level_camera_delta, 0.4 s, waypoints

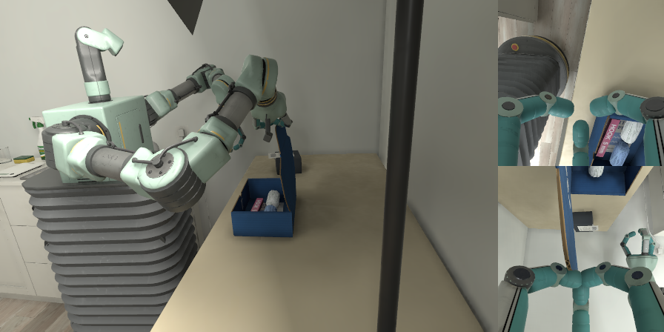R 56 168 866, 16 57 80, -81 -38 44, 0, tips 0 -6 132, 5 3 133, -5 3 133. L -97 324 1156, 0 100 0, 87 0 50, 19, tips 0 19 132, 15 -9 132, -15 -9 132. Base. Camera 1273, -3 32 95, 100 9 0

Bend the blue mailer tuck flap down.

R474527504494500468505t500510490i483489482m517489482 L500500500500500500487t500493500i494503500m506504500 B500500500
